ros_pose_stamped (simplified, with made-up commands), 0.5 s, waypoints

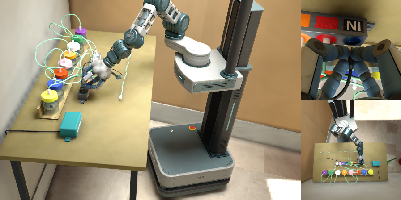R 659 77 81, 66 -7 -75, 60 65 47, 15, tips 0 -16 155, 12 0 154, 0 19 156, -18 0 156. Base. Camera 734 1453 1049, -23 -76 -61, -97 24 6
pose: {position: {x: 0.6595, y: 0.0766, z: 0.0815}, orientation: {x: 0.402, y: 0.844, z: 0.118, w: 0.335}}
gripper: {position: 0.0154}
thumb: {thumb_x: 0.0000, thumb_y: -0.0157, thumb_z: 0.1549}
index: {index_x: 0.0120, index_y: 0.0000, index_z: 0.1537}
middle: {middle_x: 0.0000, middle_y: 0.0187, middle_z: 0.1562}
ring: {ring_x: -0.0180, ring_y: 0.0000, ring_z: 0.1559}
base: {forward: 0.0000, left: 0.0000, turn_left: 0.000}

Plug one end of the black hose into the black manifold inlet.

pose: {position: {x: 0.6596, y: 0.0762, z: 0.0745}, orientation: {x: 0.397, y: 0.850, z: 0.096, w: 0.331}}
gripper: {position: 0.0006}
thumb: {thumb_x: 0.0000, thumb_y: -0.0150, thumb_z: 0.1549}
index: {index_x: 0.0111, index_y: 0.0000, index_z: 0.1537}
middle: {middle_x: 0.0000, middle_y: 0.0097, middle_z: 0.1533}
ring: {ring_x: -0.0100, ring_y: 0.0000, ring_z: 0.1530}
base: {forward: -0.0004, left: 0.0000, turn_left: -0.001}
